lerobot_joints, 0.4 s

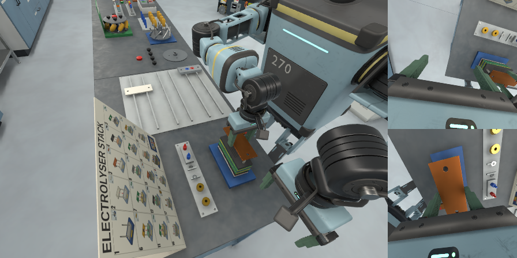R joints 98 -3 -87 87 84 -92 9, 383 105 145, 1 0 -100, 99 -15 1, 56. L joints 120 57 -102 99 99 -91 34, 475 336 226, 0 0 -100, -13 -99 0, 110. Torso joints 494. Base. Camera 713 333 619, -35 -54 -76, -88 48 6
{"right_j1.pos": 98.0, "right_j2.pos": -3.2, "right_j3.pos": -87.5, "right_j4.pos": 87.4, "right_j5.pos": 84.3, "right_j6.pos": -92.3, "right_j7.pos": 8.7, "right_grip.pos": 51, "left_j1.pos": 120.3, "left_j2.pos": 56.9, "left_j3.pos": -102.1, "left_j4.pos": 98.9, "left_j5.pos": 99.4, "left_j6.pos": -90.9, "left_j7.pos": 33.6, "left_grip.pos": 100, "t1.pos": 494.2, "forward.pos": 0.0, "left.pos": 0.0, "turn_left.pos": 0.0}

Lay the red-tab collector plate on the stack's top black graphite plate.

{"right_j1.pos": 97.4, "right_j2.pos": -3.2, "right_j3.pos": -88.0, "right_j4.pos": 87.2, "right_j5.pos": 83.7, "right_j6.pos": -91.8, "right_j7.pos": 8.6, "right_grip.pos": 47, "left_j1.pos": 120.3, "left_j2.pos": 56.9, "left_j3.pos": -102.1, "left_j4.pos": 98.9, "left_j5.pos": 99.4, "left_j6.pos": -90.9, "left_j7.pos": 33.6, "left_grip.pos": 100, "t1.pos": 494.3, "forward.pos": 0.0, "left.pos": -0.2, "turn_left.pos": 0.0}
